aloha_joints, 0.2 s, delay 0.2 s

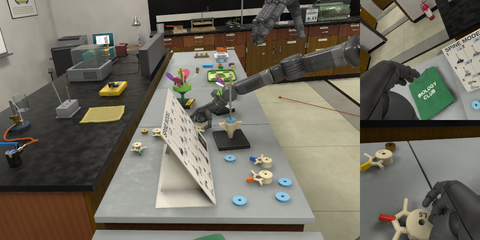R joints 49 58 -66 46 81 -22 46, 576 -595 20, 38 32 -87, 65 -76 0, 38, tips 15 10 113, 15 83 114, 6 44 74, -10 40 66, -21 39 60. L joints 108 6 -58 74 62 -111 57, 500 -5 521, 0 0 -100, -100 0 0, 96, tips 15 12 123, 21 -106 124, 4 -106 125, -13 -107 122, -28 -104 102. Torso joints 387. Base. Camera 857 669 638, -13 -90 -40, -98 18 -7
[1.891, 0.108, -1.005, 1.284, 1.078, -1.945, 0.990, 1.00, 0.015, 0.012, 0.123, 0.021, -0.106, 0.124, 0.004, -0.106, 0.125, -0.013, -0.107, 0.122, -0.028, -0.104, 0.102, 0.862, 1.010, -1.146, 0.796, 1.407, -0.376, 0.807, 0.40, 0.015, 0.010, 0.113, 0.015, 0.083, 0.114, 0.006, 0.044, 0.074, -0.010, 0.040, 0.066, -0.021, 0.039, 0.060, 0.387, 0.000, 0.000, 0.000]

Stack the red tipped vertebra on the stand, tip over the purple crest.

[1.891, 0.108, -1.005, 1.284, 1.078, -1.945, 0.990, 1.00, 0.015, 0.012, 0.123, 0.021, -0.106, 0.124, 0.004, -0.106, 0.125, -0.013, -0.107, 0.122, -0.028, -0.104, 0.102, 0.859, 1.004, -1.147, 0.790, 1.401, -0.370, 0.816, 0.31, 0.016, 0.016, 0.107, 0.016, 0.078, 0.108, 0.006, 0.044, 0.074, -0.010, 0.040, 0.066, -0.021, 0.039, 0.060, 0.387, 0.000, 0.000, 0.000]
